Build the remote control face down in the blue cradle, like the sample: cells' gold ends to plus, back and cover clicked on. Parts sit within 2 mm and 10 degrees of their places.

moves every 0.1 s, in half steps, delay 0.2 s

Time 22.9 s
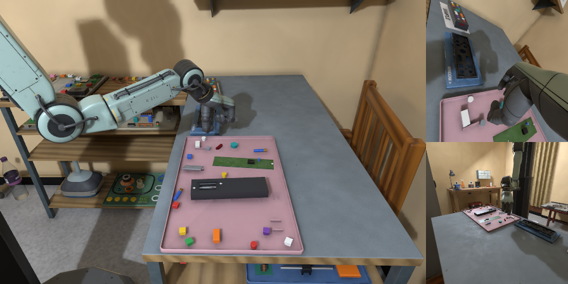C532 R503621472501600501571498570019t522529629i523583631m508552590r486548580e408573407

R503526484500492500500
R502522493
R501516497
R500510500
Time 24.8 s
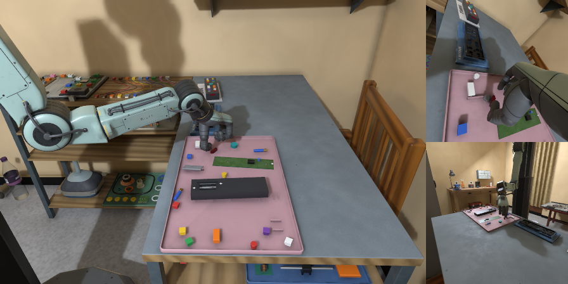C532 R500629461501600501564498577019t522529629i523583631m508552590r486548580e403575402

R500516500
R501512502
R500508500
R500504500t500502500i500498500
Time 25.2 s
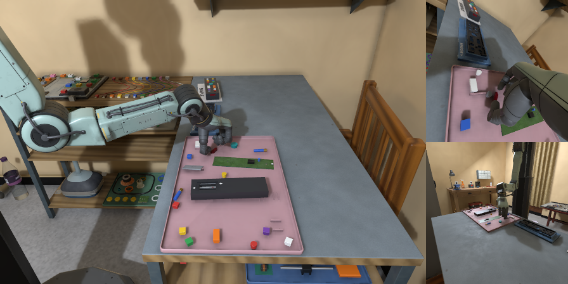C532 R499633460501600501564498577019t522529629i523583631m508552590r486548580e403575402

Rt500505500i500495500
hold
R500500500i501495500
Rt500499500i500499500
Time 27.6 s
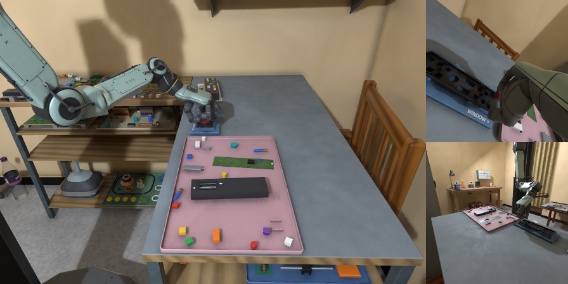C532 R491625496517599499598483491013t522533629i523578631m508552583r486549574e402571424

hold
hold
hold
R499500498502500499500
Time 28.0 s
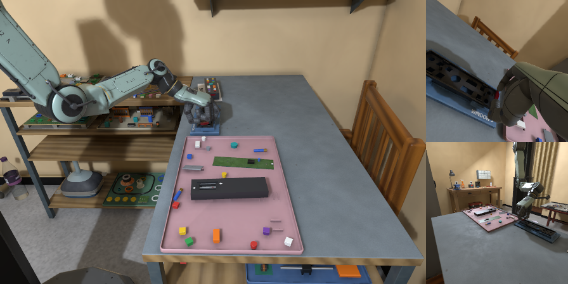C532 R491626497517598499598483489013t522533629i523578631m508552583r486549574e402570425

R501502496504502501500
R501504497
R500504500
R498504501500494500500
R497504499500492500500
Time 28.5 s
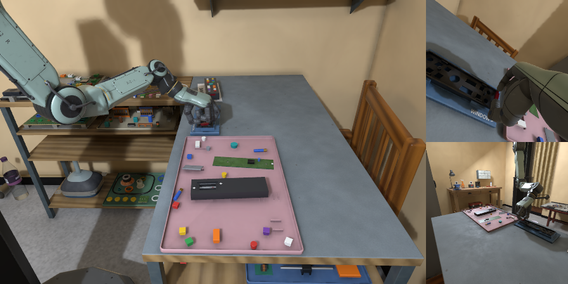C532 R491627496517599501598483488013t522533629i523578631m508552583r486549574e402570425

R499504498499494504500
R502504499499498511500
R504504499501504515500
R504504499501506515500
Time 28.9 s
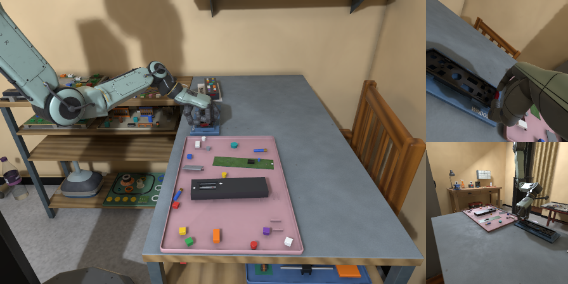C532 R491628496516599501598484492013t522533629i523578631m508552583r486549574e402571424

R503502501501504515500
R500500500500504513500t499501500
R502498499501502508500t499500500i500499500
Rt500499500i500501500
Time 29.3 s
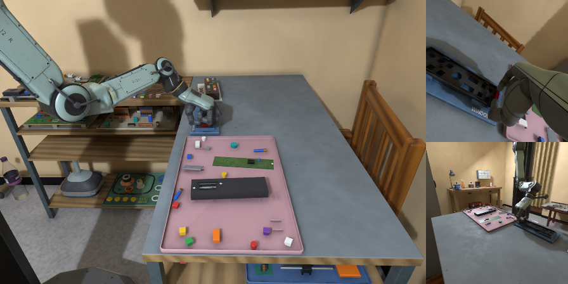C532 R491629496505600501599495489013t522533629i523578631m508552583r486549574e405569426

R500500500
Rt501499500i500502500
Rt500496500i499505500m500500503r500499503
Rt500498500m500500505r500499504
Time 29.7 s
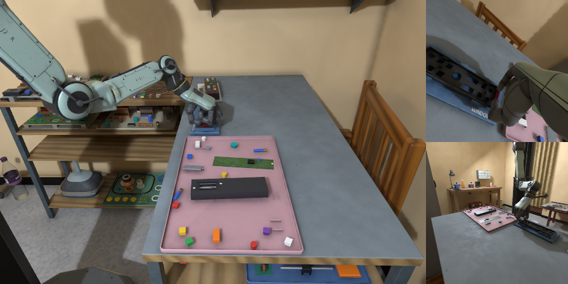C532 R491629496501600501599499488014t522532629i523579631m508552583r486549574e406568427

Ri500503499m500500505r500499504
Rm500500504r500500503
hold
hold
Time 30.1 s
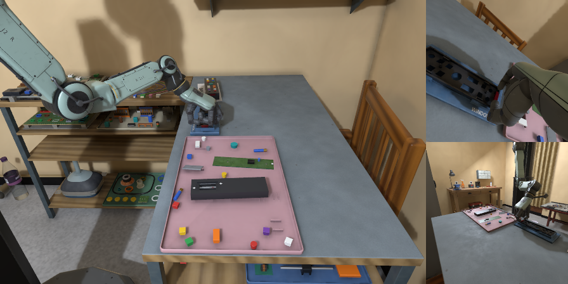C532 R491629496501600501599499488019t522530629i523583631m508552587r486548577e406568427

R501488491t500504500i500497500r500500501
R505474477t500505500i500495500
R510472450
R516478425i501495500
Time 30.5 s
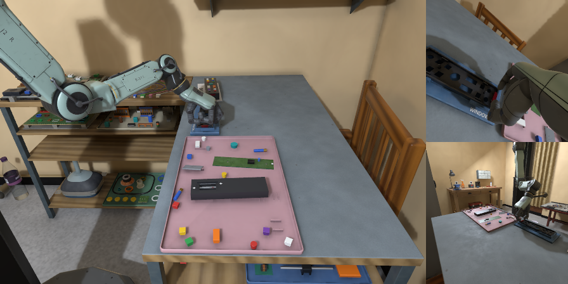C532 R491627495501600502599499488016t522532629i523582630m508552589r486548579e406569426

R521490400t500501500i501495500
R523496388t500501500
R524500384t500502500
R524500386497500499500t500503500
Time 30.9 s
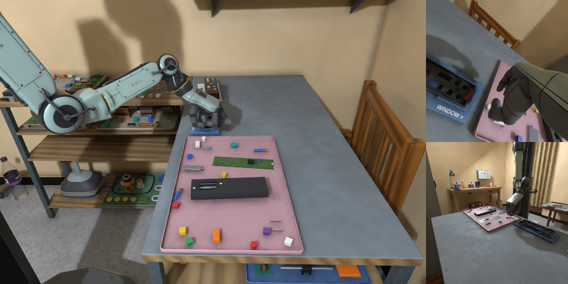C532 R495623477501600502599499488009t522535629i524576630m508552589r486548580e403572417

R524500386t500500499i500498499r500500499
R524500386t500499500i500500501r501500500
R525500383t500499500i499500500r501500500
R525500383t500502500i500499500m500500498r500500498
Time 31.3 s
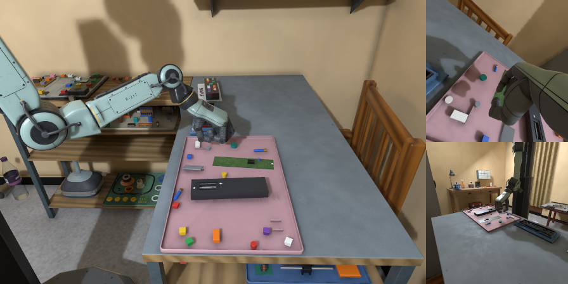C532 R501623451501600501599499489007t522537628i524574630m508552589r486548579e398576405

R524502386t500501500i499500500m500500501r499500500
R524500386i500499500m500500501
R524500386t500501500i500501500
R524500386
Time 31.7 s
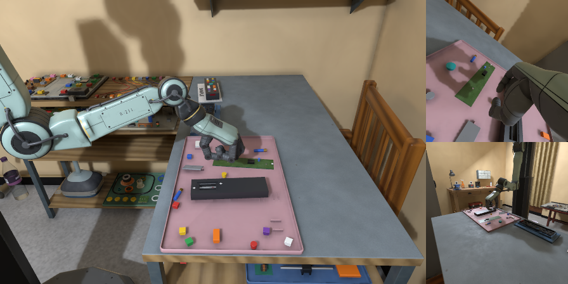C532 R506623426501600501599499489006t522537629i524574630m508552589r486548579e394577398

R524500386497500499500
R524500386
R524500386
R524500384
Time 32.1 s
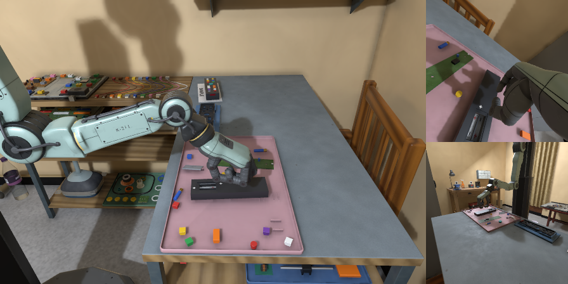C532 R511623403501600501599499489006t522538629i524574630m508552590r486548579e395577394

R524500386
R523504388
R520514404
R516524423
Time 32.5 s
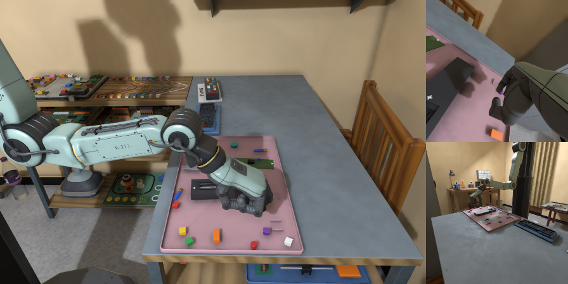C532 R517623375501600501599499489006t522538629i524574630m508552590r486548579e401576389

R509526452
R505522479
R501512496
R500504500
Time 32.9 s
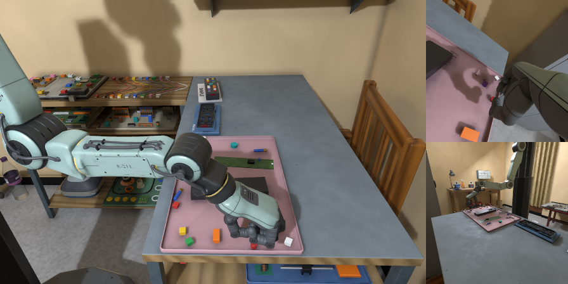C532 R520628360501600501599499489006t522538629i524574630m508552590r486548579e407574384

hold
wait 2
R500502500
R500506500
R500512500
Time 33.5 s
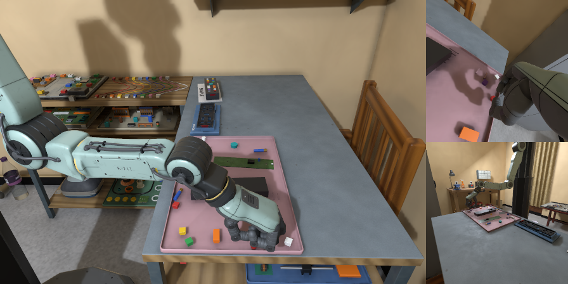C532 R520629360502600500599498489006t522538629i524574630m508552590r486548579e407574384

R500514500
R500512500
R500510500
R500506500
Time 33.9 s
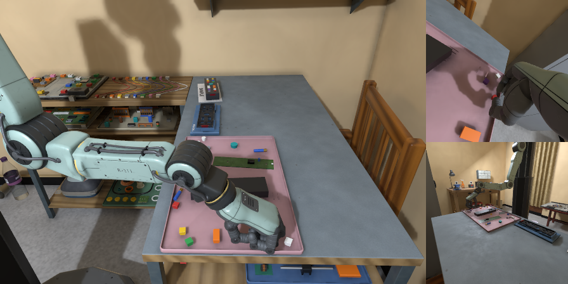C532 R520632360502600500599498489006t522538629i524574630m508552590r486548579e407574384

R500504500t500501500i500499500
Rt500504500i500495500
hold
Rt500504500i501495500
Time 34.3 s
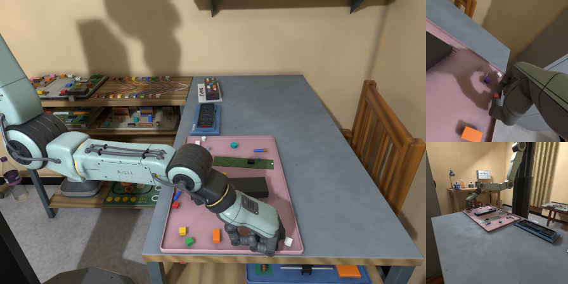C532 R520633360502600500599498489006t522538629i524574630m508552590r486548579e407574384

Rt500503500i501495500
Rt500498500i500499500
R498500501498500501500t500500499i500498499m500500498r500500498
Rt500501498m500500496r500500497
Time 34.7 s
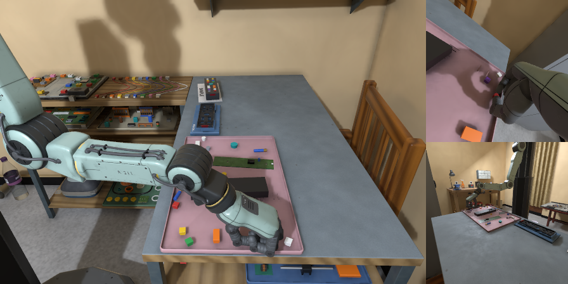C532 R520633360502600500599498489000t522542629i525570631m508552590r486548579e407574384

Rt500503499i500497499r500500496
R500492500m500500496r500500497
R501482502m500500497r500501497
R499472509500498500500
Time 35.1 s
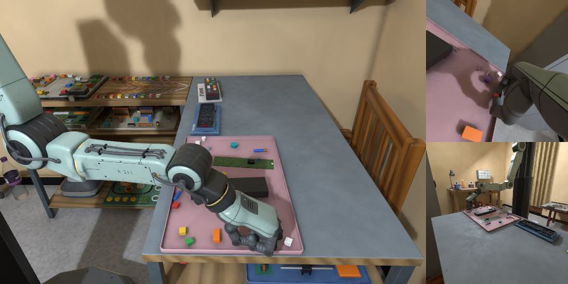C532 R520633360501600499599499489001t522541628i524569631m508552586r486548576e407574384

R495466523500494500500m500500498
R488456553500486500500
R482452582500478500500
R477468605500472500500
